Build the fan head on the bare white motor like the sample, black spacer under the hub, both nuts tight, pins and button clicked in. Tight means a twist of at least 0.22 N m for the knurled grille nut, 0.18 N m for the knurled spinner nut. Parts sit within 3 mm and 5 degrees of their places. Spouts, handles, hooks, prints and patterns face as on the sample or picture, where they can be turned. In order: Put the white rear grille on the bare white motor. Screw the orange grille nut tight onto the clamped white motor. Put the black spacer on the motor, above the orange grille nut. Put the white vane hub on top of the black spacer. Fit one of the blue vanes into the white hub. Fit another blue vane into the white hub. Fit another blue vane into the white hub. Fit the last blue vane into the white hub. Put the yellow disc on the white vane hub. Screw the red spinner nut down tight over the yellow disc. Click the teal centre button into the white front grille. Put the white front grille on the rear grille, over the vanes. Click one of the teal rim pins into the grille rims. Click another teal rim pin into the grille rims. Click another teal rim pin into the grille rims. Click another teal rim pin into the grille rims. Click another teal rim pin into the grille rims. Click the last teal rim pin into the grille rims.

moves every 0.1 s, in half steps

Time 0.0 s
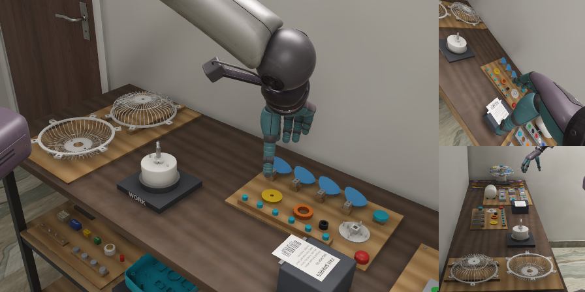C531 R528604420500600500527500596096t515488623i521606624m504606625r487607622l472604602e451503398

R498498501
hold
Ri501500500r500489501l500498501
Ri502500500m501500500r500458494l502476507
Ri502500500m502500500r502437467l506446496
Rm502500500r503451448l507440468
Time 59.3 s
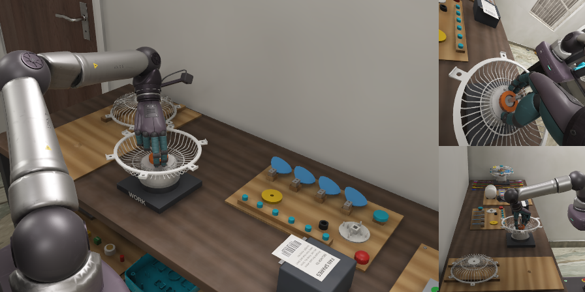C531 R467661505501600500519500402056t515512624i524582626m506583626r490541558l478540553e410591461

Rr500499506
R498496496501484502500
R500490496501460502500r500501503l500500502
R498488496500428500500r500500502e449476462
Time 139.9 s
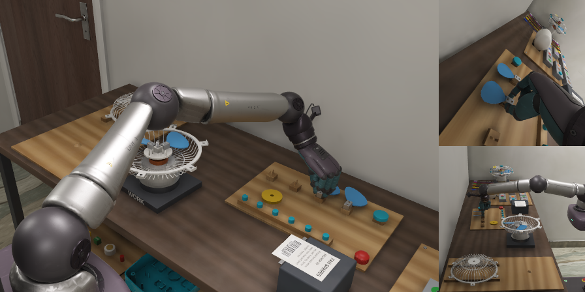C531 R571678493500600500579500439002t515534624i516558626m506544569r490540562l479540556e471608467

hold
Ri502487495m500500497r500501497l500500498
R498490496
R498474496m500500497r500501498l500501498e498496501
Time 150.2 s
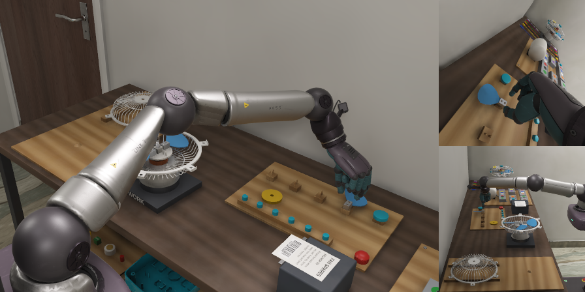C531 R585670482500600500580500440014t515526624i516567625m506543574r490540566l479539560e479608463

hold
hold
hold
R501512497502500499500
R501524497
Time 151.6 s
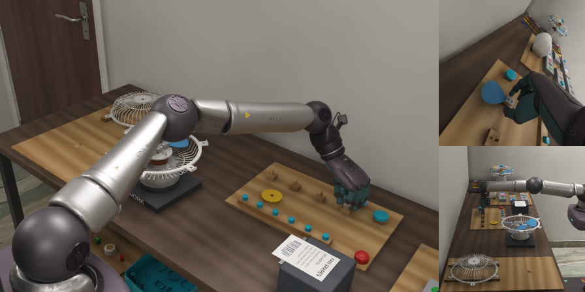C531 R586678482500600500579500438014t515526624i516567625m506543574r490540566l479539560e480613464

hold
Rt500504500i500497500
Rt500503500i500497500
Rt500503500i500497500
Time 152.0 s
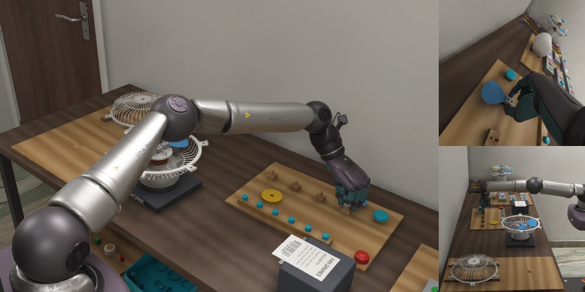C531 R586678482500600500579500438008t515531624i516564625m506543574r490540566l479539560e480613464

Rt500503500i500496500
Rt500503500i500496500
Rt500503500i500496500
Rt500499500i500499500
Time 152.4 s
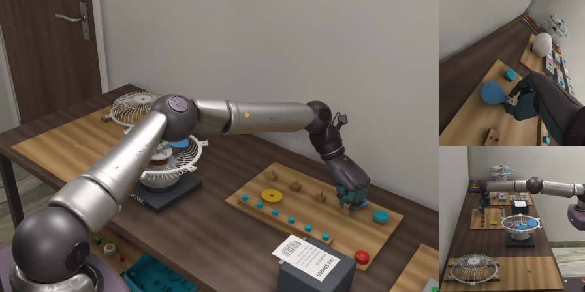C531 R586678482500600500579500438003t515533624i516560626m506543574r490540566l479539560e480613464

Rt500504499i500496499m500500499l500500499
Rt500509497i501491497m500500497r500500497l500500497
Rt501513496i502489496l501500497
Rt501511496m500500497r500500497
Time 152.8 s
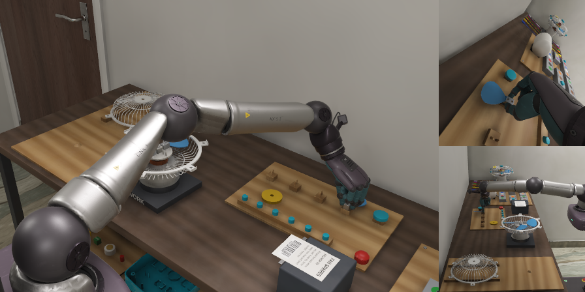C531 R586678482500600500579500438002t515534624i516559625m506543572r490540563l479540557e480613464

Rt501512496i502489496m500500497r500500497l501501498
Rm500500497l500500498
Rm500500497r500500497l500500498
Rm500500497r500500497l500500498
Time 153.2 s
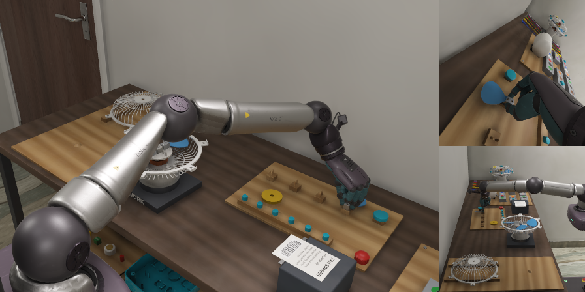C531 R586678482500600500579500438001t515535624i516559625m506544568r490540560l479540555e480613464

hold
Rm500500497r500501498l500501498
R499490498
R499474498
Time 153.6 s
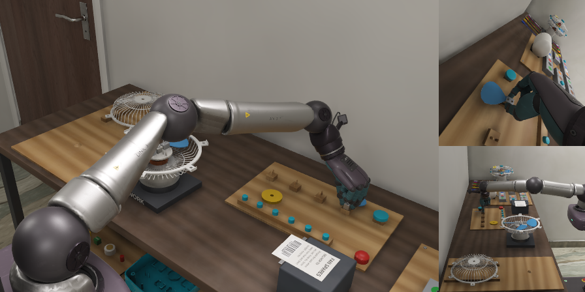C531 R586678482500600500579500438001t515535624i516559625m506544565r490541558l478541552e480613464

R495454498500494500500t502512497m500501498r500501499l500501498
R487440501500480500500
R471434505500460500500e445434508
R451438506500442500500r499501499
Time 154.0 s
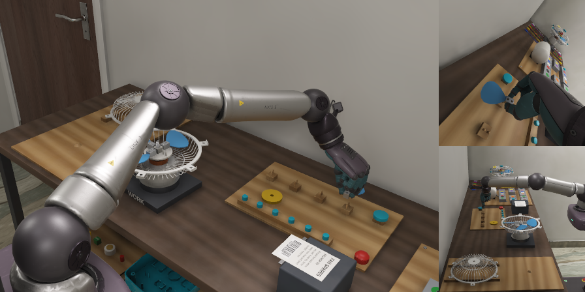C531 R583669483500600500587500450002t515535624i516559625m506545563r490541557l478542551e476606464

R434444509500428500500
R423452510502420499500
R422460511502418499500
R422466511500416500500
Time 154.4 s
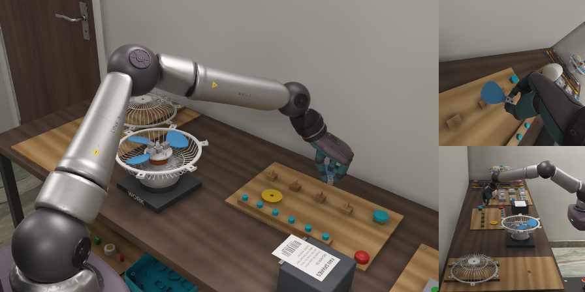C531 R571661484500600501600500493002t516535624i516559625m506545563r490542556l478542551e463586460

R424470512500416500500
R426472511500416500500
R428472510502416499500
R428472510502416499500
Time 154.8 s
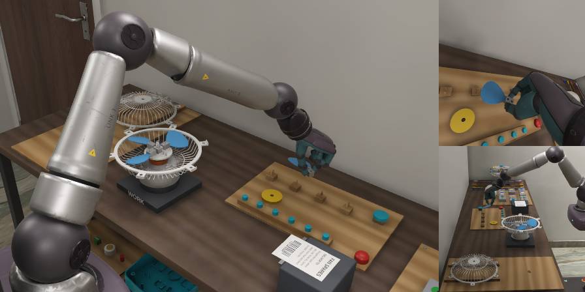C531 R560657486499600501594500534002t516535624i516559625m506545563r490542556l478542551e462566443

R431472511502416499500
R431474511500416500500
R433474512502414499500e543466403
R433476512503414501500e540478419
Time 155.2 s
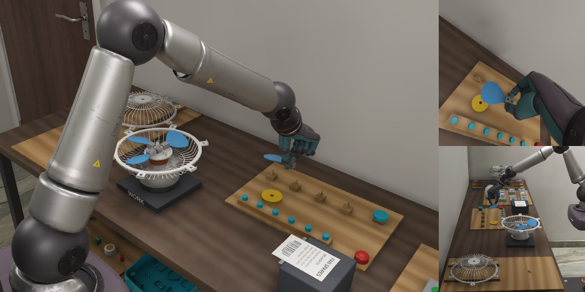C531 R547653488500600501563500578002t516535624i516559625m506545563r490542556l478542551e469556424

R433478512503414501500e537488434
R435480511501416502500
R435480511501416502500
R434482509501416502500
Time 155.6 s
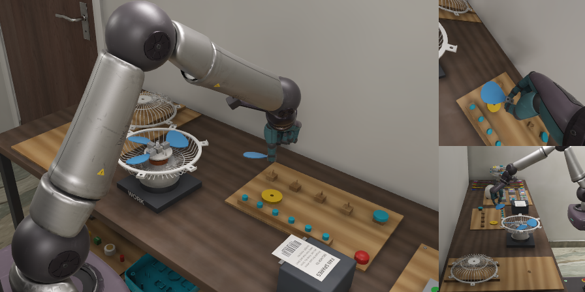C531 R536649491499600500519500598002t516535624i516559625m506545563r490542556l478542551e474554415

R434484509501414502500
R434484509501414502500
R434486509499416503500
R434486509499416503500
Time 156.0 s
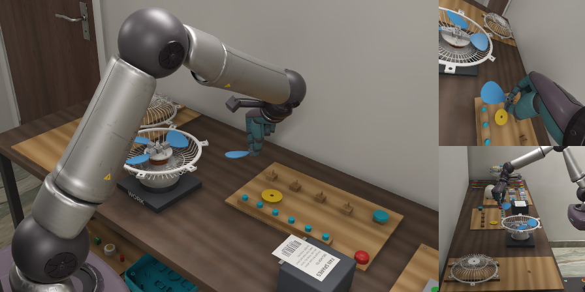C531 R525647492499600500470500595002t516535624i516559625m506545563r490542556l478542551e479556413

R434486509499416503500
R432486510499416503500
R432486510499416503500
R431488511499416503500
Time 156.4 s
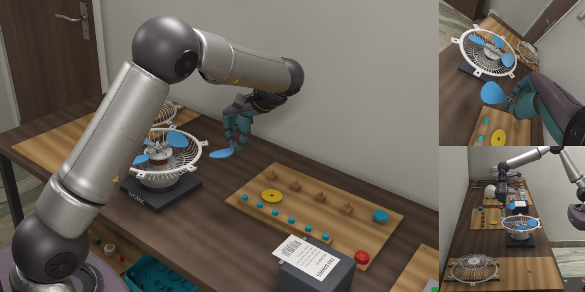C531 R515645494498600499433500574002t516535624i516559625m506545563r490542556l478542551e483559416

R431488511501418502500
R429488512501418502500
R427488513499418503500
R425490514498416501500e498526554
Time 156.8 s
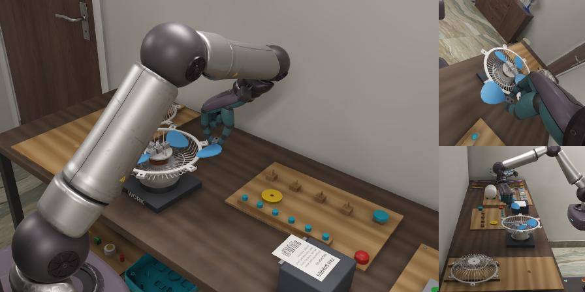C531 R502643496498600498404499529002t516535624i516559625m506545563r490542556l478542551e485563421

R424492512498416501500
R423492513500416500500
R420494512498416501500
R416498514498416501500
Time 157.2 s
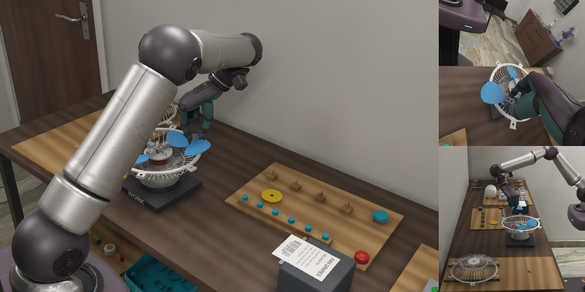C531 R489642499500600497402499481002t516535624i516559625m506545563r490542556l478542551e483567430

R415502515498418501500
R414508513500420500500
R423518510500428500500
R438530507500436500500
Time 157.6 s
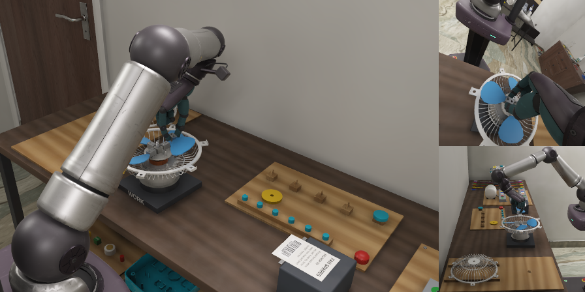C531 R475644501501600497420499440002t516535624i516559625m506545563r490542556l478542551e478570438

R457538505498452501500
R478540501
R490532499500488500500
R498518496
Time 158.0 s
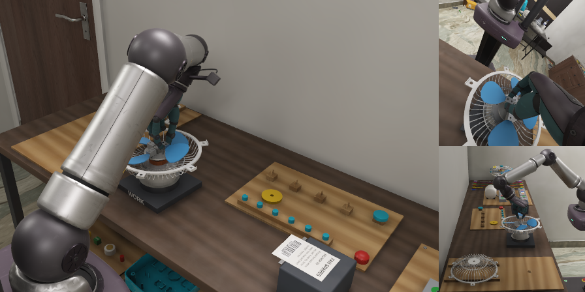C531 R471650502501600496431498427002t516535624i516559625m506545563r490542556l478542551e477573443

hold
hold
hold
R499504498500498500500
R499512498500496500500
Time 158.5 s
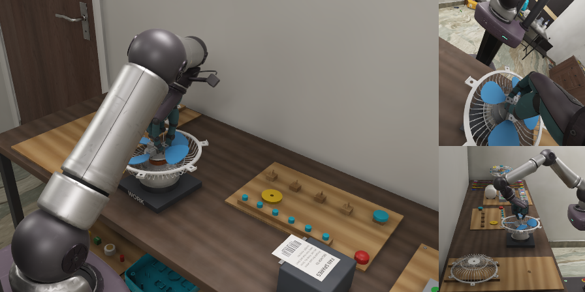C531 R471651502501600497432499427002t516535624i516559625m506545563r490542556l478542551e477573443

R499514498
R501512497
R501506497
hold
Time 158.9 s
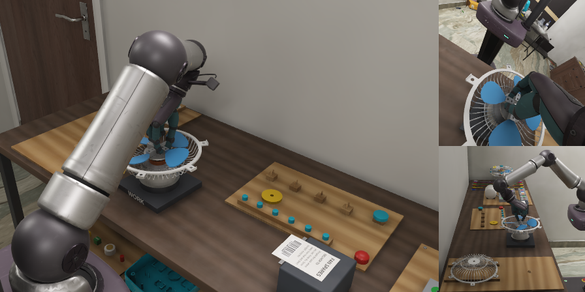C531 R471654502502600496433498426002t516535624i516559625m506545563r490542556l478542551e477574444

hold
hold
R501506497500496500500
R501512497500492500500
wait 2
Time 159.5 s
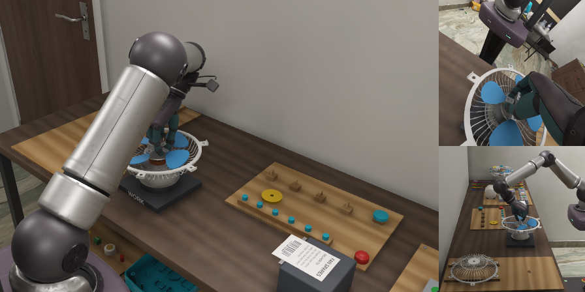C531 R471655502502600496435498424002t516535624i516559625m506545563r490542556l478542551e477575445

hold
Rt501509497i501492497r500501500
Rt500503499i500497499
Rt500499500i500501500r500499500
Rt500497500i500503500r500499500
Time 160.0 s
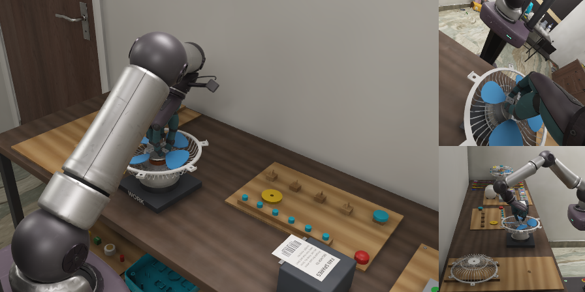C531 R471655502502600496436498424003t515534624i516560625m506545563r490542556l478542551e477575445

Rt500495500i500505500
Rt500493500i500506500m500499505r500500503l500498504
Rt499493500i499503500m500499504r500499504l500499503
Rt499494500i499501500m500499507r500499507l501498505
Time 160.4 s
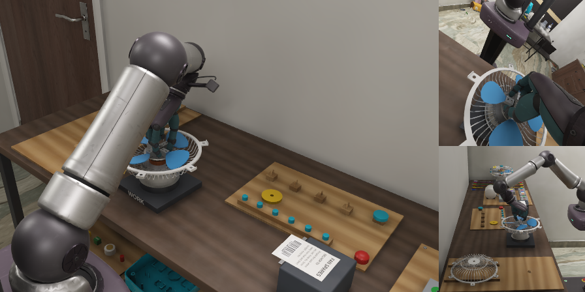C531 R471655502502600496436498424011t515529624i516566625m506544566r490541558l478540553e477575445

Rm500498504l501499503
Rm500499504r500500504
Rt500503500i500497500m500501504r500500503l500500503
Rt501509499i501493499m500502501r500500499l500500501
